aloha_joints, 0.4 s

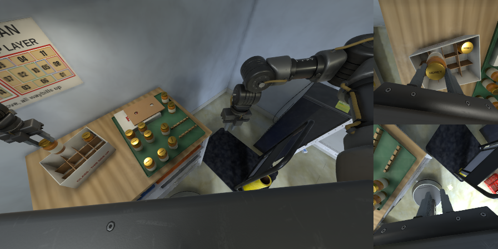R joints 98 37 -107 122 -76 -1 -6, 441 -239 222, 0 0 -100, 0 -100 0, 22. L joints 106 72 -122 80 -74 8 -59, 441 632 208, 0 0 -100, 39 -92 0, 45. Torso joints 822. Base. Head -5 55. Camera 122 -5 727, 57 -5 -82, -8 -100 0
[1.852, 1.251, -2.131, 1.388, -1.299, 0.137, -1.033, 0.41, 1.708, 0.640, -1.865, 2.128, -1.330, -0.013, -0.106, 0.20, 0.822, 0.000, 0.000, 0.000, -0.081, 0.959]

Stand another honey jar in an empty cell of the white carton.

[1.799, 1.235, -2.171, 1.375, -1.207, 0.145, -1.020, 0.31, 1.706, 0.640, -1.866, 2.127, -1.329, -0.015, -0.107, 0.20, 0.823, 0.000, 0.000, 0.000, -0.081, 0.959]
